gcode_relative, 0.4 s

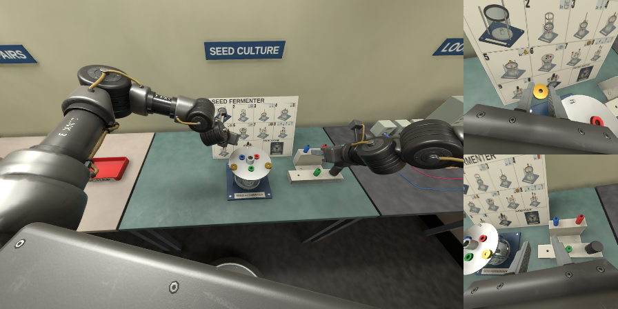R 577 -238 245, 65 28 -70, 40 -92 0, 42. L 640 119 191, 70 -16 -69, -23 -97 -1, 27. Base. Camera 126 16 687, 63 13 -76, 20 -98 0

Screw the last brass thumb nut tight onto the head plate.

T2 G91 G1 X-15.7 Y-63.2 Z8.8 A-0.5 B0.2 C-6.2 S0.0
